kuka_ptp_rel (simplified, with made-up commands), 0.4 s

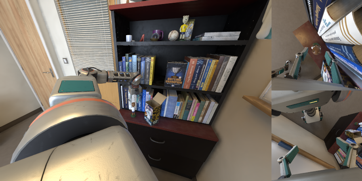R joints 154 -4 -97 57 -89 147 -169, 340 46 1413, 0 0 -100, 0 100 0, 144. L joints -11 97 2 91 -123 95 62, 429 727 924, 1 20 -98, 100 -4 0, 71. Torso joints 287. Camera 93 80 1404, 44 78 -44, 87 -49 0

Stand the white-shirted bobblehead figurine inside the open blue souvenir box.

R: GRIP(144.0)
L: PTP_REL {A1 -5.21, A2 0.26, A3 2.60, A4 -0.85, A5 1.57, A6 -3.35, A7 1.38}
L: GRIP(58.3)
